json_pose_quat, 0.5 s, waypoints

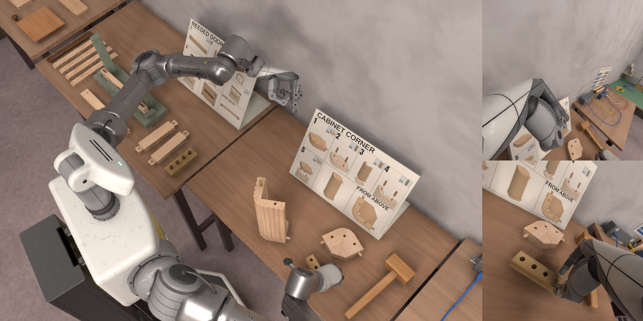R 499 -302 49, 0 0 -100, 99 -12 0, 11, tips 15 32 134, 17 70 136, 7 47 80, -11 44 71. L 627 47 519, -19 -74 -64, -97 25 0, 0, tips 22 -47 87, 19 -51 134, 7 -47 80, -11 -43 72. Camera 145 -606 1572, 21 48 -85, 83 -55 -10
{"right": {"position": [0.499, -0.302, 0.049], "rotation": [0.001, -0.747, -0.665, -0.001], "gripper": 0.011, "thumb": [0.015, 0.032, 0.134], "index": [0.017, 0.070, 0.136], "middle": [0.007, 0.047, 0.080], "ring": [-0.011, 0.044, 0.071]}, "left": {"position": [0.627, 0.047, 0.519], "rotation": [0.334, 0.555, -0.717, 0.258], "gripper": 0.000, "thumb": [0.022, -0.047, 0.087], "index": [0.019, -0.051, 0.134], "middle": [0.007, -0.047, 0.080], "ring": [-0.011, -0.043, 0.072]}}

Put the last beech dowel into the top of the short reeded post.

{"right": {"position": [0.498, -0.303, 0.043], "rotation": [0.000, -0.747, -0.665, -0.001], "index": [0.016, 0.070, 0.135], "ring": [-0.011, 0.043, 0.071]}, "left": {"thumb": [0.022, -0.048, 0.088], "index": [0.019, -0.052, 0.135]}}
